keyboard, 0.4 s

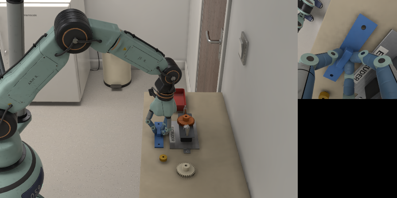R 40 870 1103, -9 100 1, 100 9 -2, 10, tips 0 -17 147, 8 9 144, -8 9 144. Base. Camera 890, 0 55 83, 100 0 0

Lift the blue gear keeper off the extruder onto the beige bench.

> f1 z12 thumb 0 -13 3 index 12 7 3 middle -11 7 3
